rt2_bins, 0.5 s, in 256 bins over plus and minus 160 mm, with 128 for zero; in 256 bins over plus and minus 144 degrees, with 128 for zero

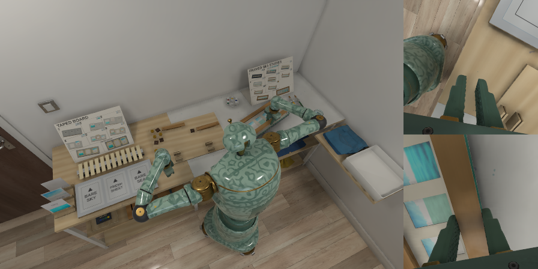R 311 -511 83, 0 0 -100, -100 -5 0, 30. L 343 328 146, 0 0 -100, 100 2 0, 14. Base. Camera -263 477 1382, 48 -32 -82, -57 -82 -1

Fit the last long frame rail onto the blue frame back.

0 125 128 120 129 128 128 254 128 128 128 128 128 128 223 128 128 128
